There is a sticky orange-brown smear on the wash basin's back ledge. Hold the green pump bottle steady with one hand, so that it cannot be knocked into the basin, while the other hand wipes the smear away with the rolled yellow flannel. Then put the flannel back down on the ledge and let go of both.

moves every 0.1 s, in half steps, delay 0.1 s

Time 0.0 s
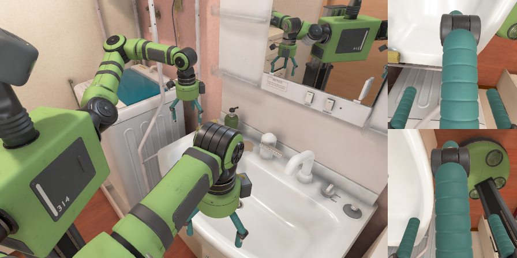C535 R507613324500600500474500403102e461567272 L489619443500600500474500403102e425561472

hold
L506510510502500494500
L516526526504500484500
L529542544508500474500
L539554555510500466500
L543560563509502462500
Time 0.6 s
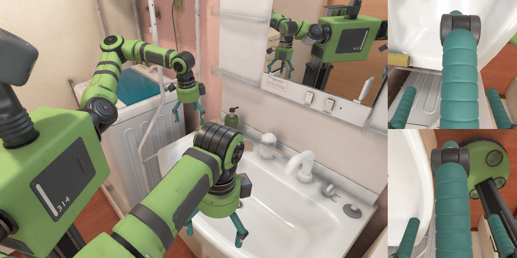C535 R507613324500600500474500403102e461567272 L493624448511599503475506403102e422561472

L545564565511502458500
L545564567511500458500
L545564567511500458500
L547564567511500458500
L547564567511500456500
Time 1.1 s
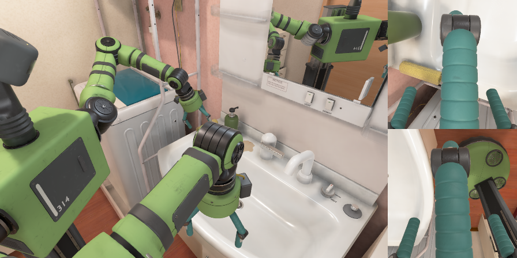C535 R507613324500600500474500403102e461567272 L503639463541590511478521405102e416562472

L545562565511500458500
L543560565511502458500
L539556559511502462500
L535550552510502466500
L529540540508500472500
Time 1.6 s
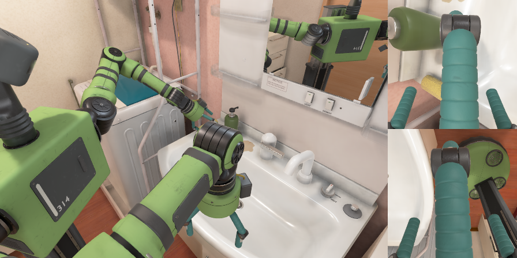C535 R507613324500600500474500403102e461567272 L513653478568572517486535407102e416573475

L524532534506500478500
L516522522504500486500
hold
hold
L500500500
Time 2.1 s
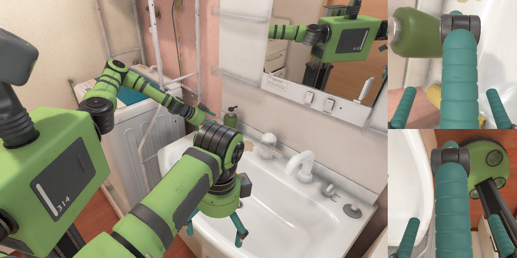C535 R507613324500600500474500403102e461567272 L517659484576562519491539408102e415586477

hold
hold
L504498516500498500500
L507494538500496500500
L517494560500494500500
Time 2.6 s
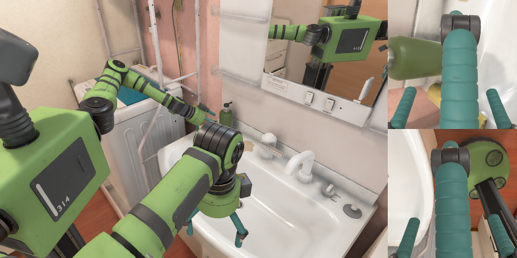C535 R507613324500600500474500403102e461567272 L517659485576562519491539408102e415586477

L527496572500492500500
L539498565
L547502549500496500500
L546504531
L540504519
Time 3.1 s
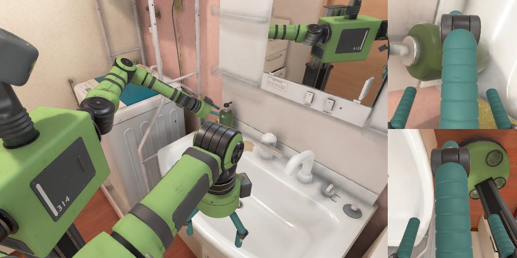C535 R507613324500600500474500403102e461567272 L524658498575562522495539408102e423584477

L526502512
L512502506
hold
hold
L500500500500498500466
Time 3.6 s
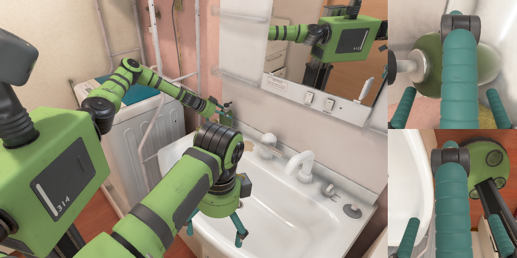C535 R507613324500600500474500403102e461567272 L530659500575562522495539408102e429585477

hold
hold
hold
hold
hold
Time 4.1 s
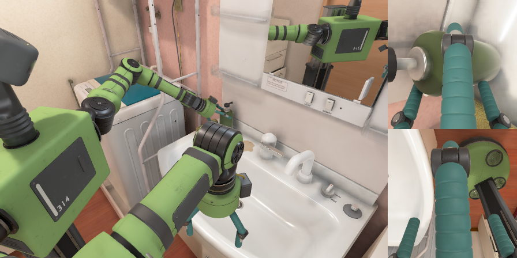C535 R507613324500600500474500403102e461567272 L529659501575562523496539408079e429585477

R498512516506492494500 L496480494
R496526536512484488500 L490460486500504498500
R495540554518478482500 L484438468502510498500
R491546560522474480500 L475432444502518498500
R491550566524472478500 L473448418500526498500
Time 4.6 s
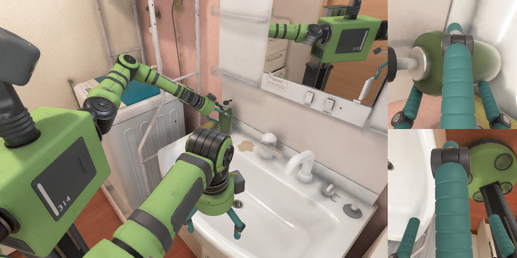C535 R507618331508599507484509402102e461570270 L527653497576562520493539408079e426580477

R491552568524470476500 L473470402500534498500
R493552570524470476500 L473492392500540498500
R491550570524468476500 L472500390500542498500
R491550570526470478500 L470502388500542498500
R491550570526470476500 L470500388500542498500
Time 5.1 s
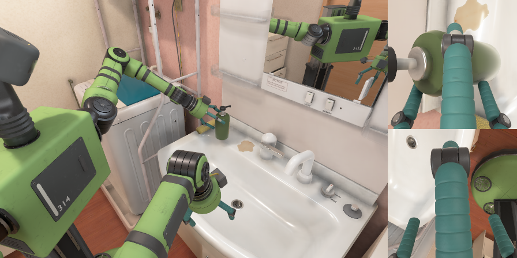C535 R505629345520594526508525404102e462580267 L522648477579562501470539413079e419573476

R491550568526470476500 L470502386500542500500
R491550568524470476500 L470504388500540500500
R491550570524470478500 L470504390498540500500
R489550570524470478500 L470502390498540498500
R489550570524470476500 L470502390500542498500
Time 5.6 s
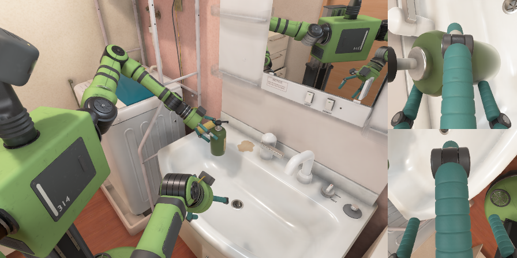C535 R503642363528581552539539417102e463593268 L514649449574562474442539429079e418571475

R489550568524470476500 L470502388500542500500
R491550568524470476500 L470502390500540500500
R491548564524472478500 L471502394498540500500
R491544560522474480500 L471502404498536498500
R491538552520478482500 L475502416498532498500
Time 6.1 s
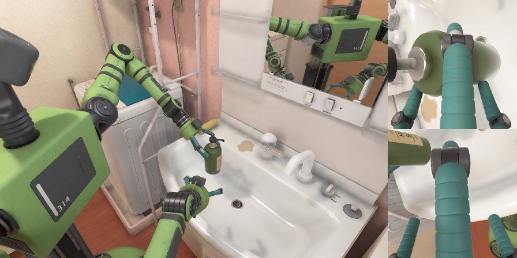C535 R501653379527564572564543437102e462608272 L508651424562562452422539451079e424569475

R493530542516482484500 L479500430500526500500
R494524532512486488500 L483500446500520500500
R498514518 L490498468500512500500
R498506508 L494498486
hold
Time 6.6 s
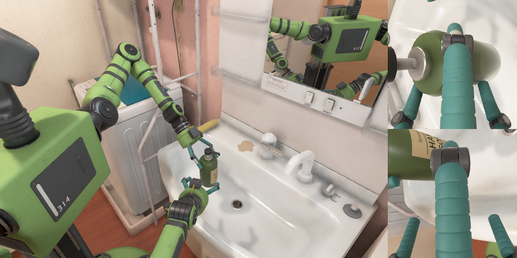C535 R500659387523555580575542450102e462615277 L504651411553562442415539465079e430569474

R498500500500500500500
L500496500498500498500
hold
hold
hold
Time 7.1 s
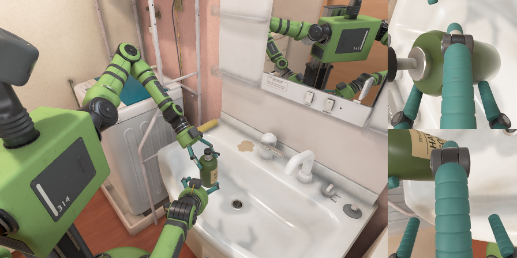C535 R500659387523555581575542450102e462616277 L503651411553562442415539465079e430570474

R508504526
R515510554
R519514574
R521514574
R519508560
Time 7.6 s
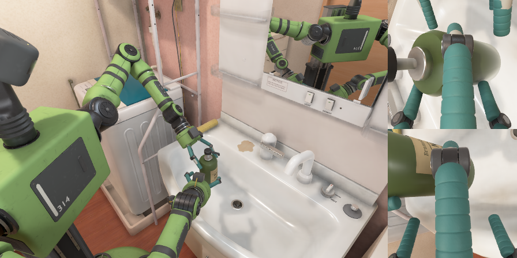C535 R502661397523555580575542450102e463616285 L503651411553562442415539465079e430570474

R515506546
R508502526
hold
hold
hold
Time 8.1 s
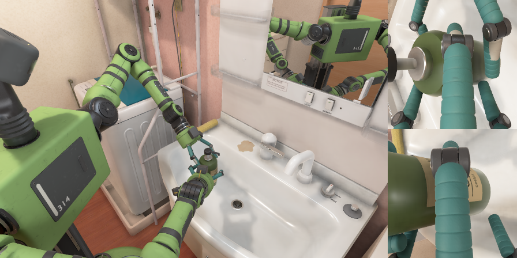C535 R505662405523555580575542450102e465617296 L503651411553561442415539465079e430570474

R498500498
hold
R498500498500500500466
hold
hold
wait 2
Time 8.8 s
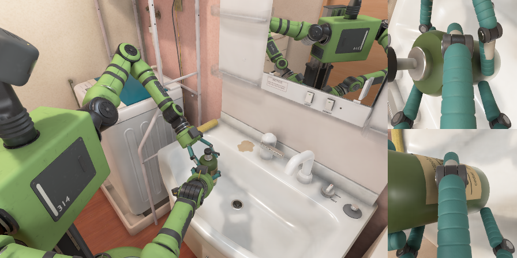C535 R505662404523555580575542450080e465617295 L504651411553562442415540465079e430570474

hold
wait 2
L500498498498500500521
hold
R500498502
hold
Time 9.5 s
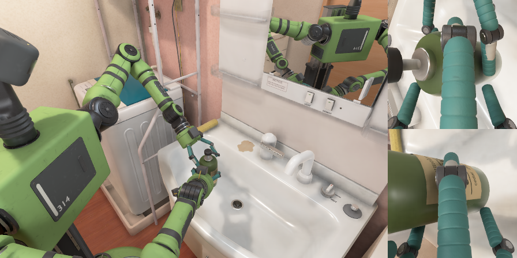C535 R505663404523555580575542449079e464617295 L504651411553561441415540465099e430570474

hold
hold
L490498512
L472494530502500500500
L457492559504498500500
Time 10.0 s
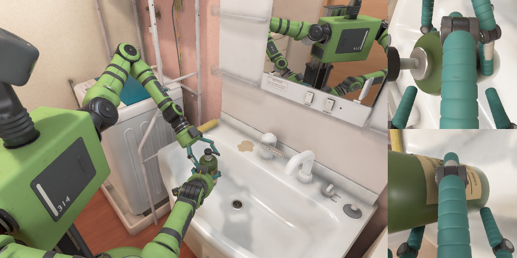C535 R505663405523555580575542449079e464617296 L503651412553561441415539465100e430570474

L449492581508492502500
L457496601514486502500
L474504610520480502500
L490512612526476502500
L503516608528474504500
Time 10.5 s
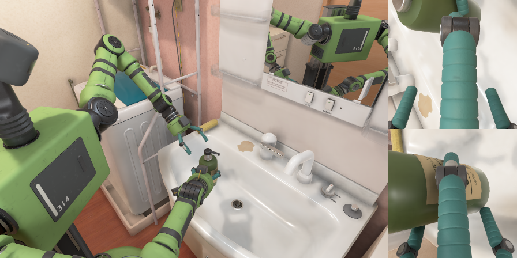C535 R505662405523555580575542449079e465617296 L494650433558567453418543461100e417561472

L509518604530472504500
L513518600530472504500
L513518600530470502500
L513516600530470502500
L511516600530470502500
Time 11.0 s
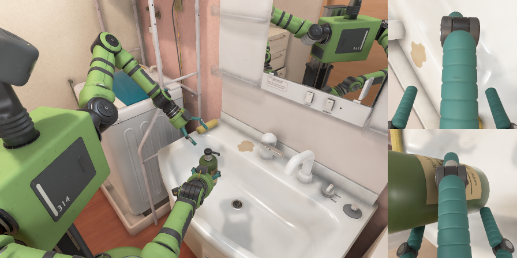C535 R505662405523555580575542449079e465617296 L497654454563575480426550455100e415558471

L511516600530470504500
L511518600530472504500
L511518600530472502500e512528512
L511516598530472502500e512534514
L511514596530472502500
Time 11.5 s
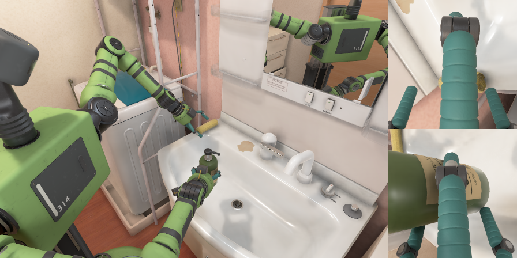C535 R505662405523555580575542449079e465617296 L500659479562577516437561452100e417562472

L509512588528474502500
L507512578524476502500
L507510564520480502500
L507508552516484502500
L504504536512490502500
